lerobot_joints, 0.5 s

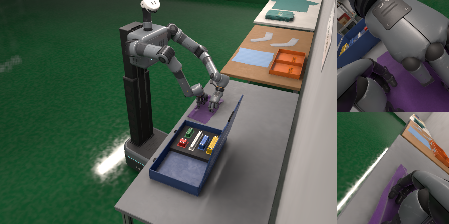R joints 100 23 -142 90 47 22 41, 490 42 17, 0 0 -100, -10 99 0, 44, tips 16 16 124, 26 77 125, 6 77 124, -13 41 66. L joints 46 33 -53 77 83 -58 -49, 592 50 17, 1 0 -100, -10 99 0, 43, tips 17 -17 124, 26 -76 125, 6 -76 124, -13 -41 67. Torso joints 744. Base. Camera 1381 -1505 1237, -50 64 -59, 80 60 -2
{"right_j1.pos": 99.9, "right_j2.pos": 23.2, "right_j3.pos": -141.8, "right_j4.pos": 89.8, "right_j5.pos": 46.8, "right_j6.pos": 21.6, "right_j7.pos": 41.2, "right_grip.pos": 46, "right_thumb_x.pos": 16.1, "right_thumb_y.pos": 16.1, "right_thumb_z.pos": 123.6, "right_index_x.pos": 26.3, "right_index_y.pos": 76.8, "right_index_z.pos": 124.5, "right_middle_x.pos": 5.6, "right_middle_y.pos": 76.7, "right_middle_z.pos": 124.4, "right_ring_x.pos": -13.2, "right_ring_y.pos": 40.6, "right_ring_z.pos": 66.3, "left_j1.pos": 45.8, "left_j2.pos": 33.3, "left_j3.pos": -52.8, "left_j4.pos": 77.2, "left_j5.pos": 83.2, "left_j6.pos": -58.1, "left_j7.pos": -49.4, "left_grip.pos": 45, "left_thumb_x.pos": 16.7, "left_thumb_y.pos": -16.8, "left_thumb_z.pos": 123.7, "left_index_x.pos": 26.2, "left_index_y.pos": -76.4, "left_index_z.pos": 124.7, "left_middle_x.pos": 5.6, "left_middle_y.pos": -76.4, "left_middle_z.pos": 124.3, "left_ring_x.pos": -13.1, "left_ring_y.pos": -40.6, "left_ring_z.pos": 66.6, "t1.pos": 744.4, "forward.pos": 0.0, "left.pos": 0.0, "turn_left.pos": 0.0}

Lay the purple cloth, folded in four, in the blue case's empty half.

{"right_j1.pos": 99.4, "right_j2.pos": 22.8, "right_j3.pos": -142.0, "right_j4.pos": 89.1, "right_j5.pos": 46.8, "right_j6.pos": 22.1, "right_j7.pos": 41.3, "right_grip.pos": 29, "right_thumb_x.pos": 16.9, "right_thumb_y.pos": 23.4, "right_thumb_z.pos": 123.7, "right_index_x.pos": 26.0, "right_index_y.pos": 68.8, "right_index_z.pos": 124.6, "right_middle_x.pos": 5.6, "right_middle_y.pos": 68.0, "right_middle_z.pos": 124.4, "right_ring_x.pos": -13.5, "right_ring_y.pos": 40.5, "right_ring_z.pos": 66.0, "left_j1.pos": 45.9, "left_j2.pos": 32.9, "left_j3.pos": -53.0, "left_j4.pos": 76.3, "left_j5.pos": 83.3, "left_j6.pos": -58.3, "left_j7.pos": -49.8, "left_grip.pos": 27, "left_thumb_x.pos": 16.5, "left_thumb_y.pos": -26.1, "left_thumb_z.pos": 123.8, "left_index_x.pos": 25.9, "left_index_y.pos": -68.4, "left_index_z.pos": 124.7, "left_middle_x.pos": 5.6, "left_middle_y.pos": -68.5, "left_middle_z.pos": 124.2, "left_ring_x.pos": -13.3, "left_ring_y.pos": -40.1, "left_ring_z.pos": 65.9, "t1.pos": 743.4, "forward.pos": -0.2, "left.pos": 0.0, "turn_left.pos": 0.0}
